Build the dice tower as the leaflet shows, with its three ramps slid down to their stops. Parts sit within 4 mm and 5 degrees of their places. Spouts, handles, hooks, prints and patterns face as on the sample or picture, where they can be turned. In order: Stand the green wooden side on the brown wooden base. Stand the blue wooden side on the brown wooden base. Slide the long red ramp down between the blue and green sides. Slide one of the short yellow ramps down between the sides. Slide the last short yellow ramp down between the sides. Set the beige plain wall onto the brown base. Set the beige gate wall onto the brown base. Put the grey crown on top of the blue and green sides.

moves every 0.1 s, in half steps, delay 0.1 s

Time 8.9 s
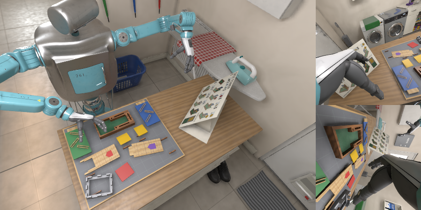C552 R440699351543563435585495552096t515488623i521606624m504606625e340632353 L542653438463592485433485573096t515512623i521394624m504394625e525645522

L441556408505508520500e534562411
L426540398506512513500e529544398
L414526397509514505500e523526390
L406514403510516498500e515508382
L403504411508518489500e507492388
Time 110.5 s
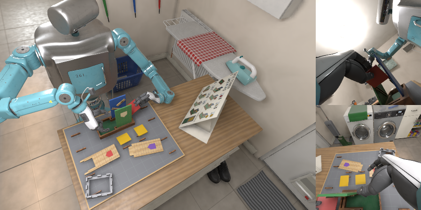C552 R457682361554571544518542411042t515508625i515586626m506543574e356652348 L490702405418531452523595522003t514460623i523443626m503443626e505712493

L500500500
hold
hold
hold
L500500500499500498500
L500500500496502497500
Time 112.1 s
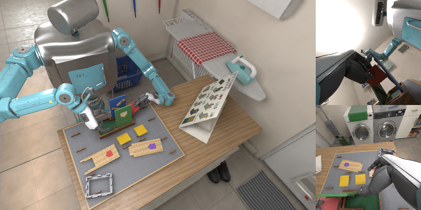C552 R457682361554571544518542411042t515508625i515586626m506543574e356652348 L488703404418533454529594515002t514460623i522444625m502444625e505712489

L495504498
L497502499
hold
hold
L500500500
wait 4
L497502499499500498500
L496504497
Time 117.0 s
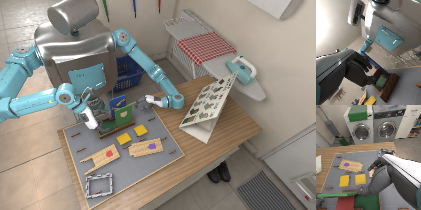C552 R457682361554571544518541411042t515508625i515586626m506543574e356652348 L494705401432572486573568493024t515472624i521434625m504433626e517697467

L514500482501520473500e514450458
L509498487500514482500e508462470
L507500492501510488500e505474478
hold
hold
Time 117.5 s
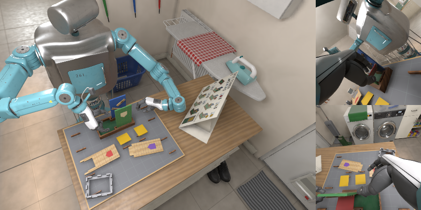C552 R457682361554571544518542411042t515508625i515586626m506543574e356652348 L498705398444583496582554482024t515472624i521434625m504433626e520685457

hold
hold
Lt500505501i499494501m500504497
Lt500517502i498481502m501516485
Lt501529501i496470501m502523467
Lt501531499i495471498m502517461
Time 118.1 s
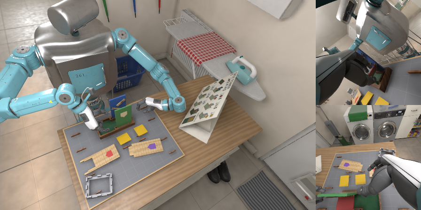C552 R457682361554571544518542411042t515508625i515586626m506543574e356652348 L498705398444583496582554482029t515477625i521427627m504439621e520685457

Lt501525497i496479496m501507466
Lt500515497i498489497m501501481
Lm500500491
Lm500500496
hold
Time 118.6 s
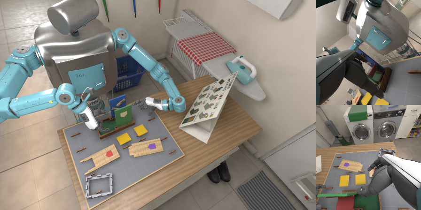C552 R457682361554571544518542411042t515508625i515586626m506543574e356652348 L498705398444583496582554482071t515511623i516394624m506457576e520685457

Rt500499500i500502500m500500502
Rt500493501i502508501m499503518
Rt500486500i504515500m498522541
Rt500483499i505515499m498544546
Rt500487498i504511498m499554533
Rm500542513
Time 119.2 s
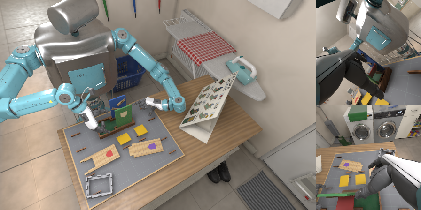C552 R457682361554571544518542411071t515495625i519600626m504561613e356652348 L498705398444583496582554482072t515512623i516395624m506456574e520685457

Rt500497499m500524501
Rm500511499
hold
hold
R496498500501504502500t500506502i500499501m500498500 L504504500498502496500t500499500i499501500
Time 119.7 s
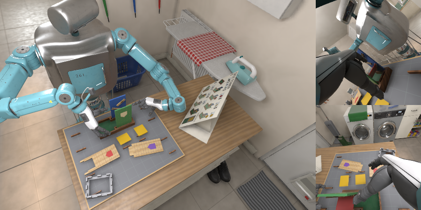C552 R457682361554571544518542411096t515488623i521605624m504605625e356652348 L498705398444583496582554482072t515512623i516395624m506456574e520685457

R489498501503508507500t500512501i500493501m500492500 L512508501498506492500t500493501i499507501e504486494
R481496502508512512500t500515501i500488501m500488500 L519514502499512487500t500488501i500511501e507474486
R475494503509516515500t500512500i500486500m500488500 L529520504498518481500t500485501i500514501e509462482
R470494503512520516500t500510500i500489500m500488500 L536526505498522477500t500487500i500514500e512448479
R470494503517522517500t500512500i500489500m500488500 L540528505497522475500t500488500i500511500e510444480
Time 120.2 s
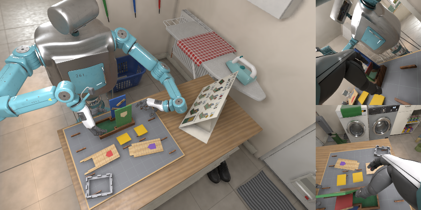C552 R453681361553573543507547412077t516502625i521593626m504595625e356650348 L502709399452588499585546474055t515501624i515406625m506456574e522680454

R474496501521524512500t500513500i500488500m500488500 L541528507496522473500i500509500m500500499e508452479
R478496501522524510500t500511500i500488500m500488500 L541528507498524472500t500496500i500502500m501500500e500462480
R482498500523524507500t500510500i500488500m500488500 L538528506498524472500t500493500i500506500m500500499e498470481
R485498501526526503500t500509500i500488500m500488500 L533526504498524472500t500499500i500499500m500500501e497474484
R485500501526526503500t500509500i500495500m500493500 L520520495498524472500i500499500e494476483
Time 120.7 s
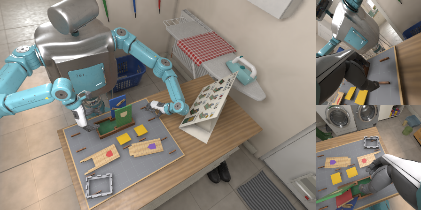C552 R447680361555571545483562423043t515518625i521576625m504577625e355648349 L513717401474597505585525454037t515489624i515418625m506456574e523669449

R485498501526526503500t500503500i500494500m500495500 L504514485496524473500t500503500e492476479
R485498501526526503500t500504500m500496500 L483506473496524473500i500499500e488478475
R485500501523524502500t500503499i500495499m500497499 L468498464496524473500t500501500
R485500501523522502500t500502500i500499500m500498500 L459494460496524473500
R487500501521520501500 L458494458499524474500e469478457
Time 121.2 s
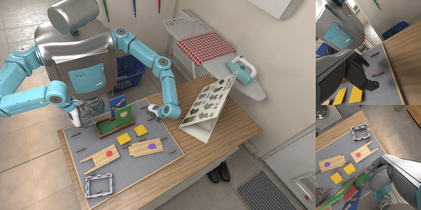C552 R443679362564561546466577446025t515526625i521566625m504567625e351650349 L514720396500600504577503436038t515489624i515417625m506456575e520663443

R492500502514516502500 L458494458499522474500e465470453
R494500501510510502500 L456494459497522475500e464474455
L460496461496522478500
L465496468497520479500
L476496476499514483500
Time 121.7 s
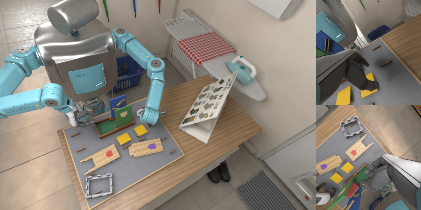C552 R441679362569556545459582461024t515527625i521566626m504566625e349651349 L503718385524597500560485421038t515489624i515417625m506456575e511657431

L484498485499508489500
L492500493
R500500500
hold
hold
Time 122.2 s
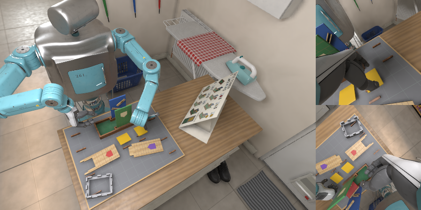C552 R441679362569557545459582460024t515527625i521566626m504566625e349651349 L500718381532595497552480417038t515489624i515417625m506456575e506656427

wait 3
L499504498
L496510497500502500500
L494518496503502501500
L494522496
L496524495
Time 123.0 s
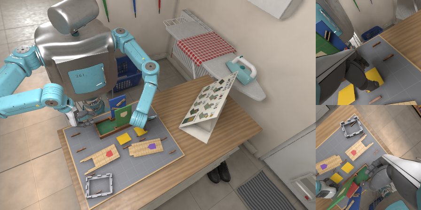C552 R441679362569557545459582460024t515527625i521566626m504566625e349651349 L499720381532595498552481417038t515489624i515417625m506456575e505658426

L497526495
L497524495501500502500
L500518496
L502512499
L502506499
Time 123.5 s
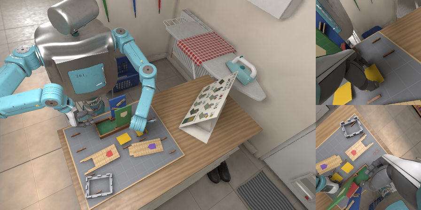C552 R441679362569557545459582460024t515527625i521566626m504566625e349651349 L499726379531595499552482417038t515489624i515417625m506456575e502662424

L500502500
hold
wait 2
Lt500495500i500505500
hold
Li500505500
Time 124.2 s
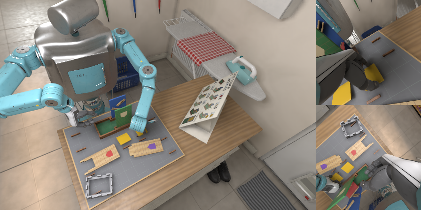C552 R441679362569557545459582460024t515527625i521566626m504566625e349651349 L499727379531595498552482417035t515488624i515419625m506456575e502662424

Lt500496500i500505500
Lt500496500i500505500
Lt500501500i500500501
Lt500494499i501506499m500500499
Lt500487498i501513498m500500497
Lt501480497i502520496
Lm500500497
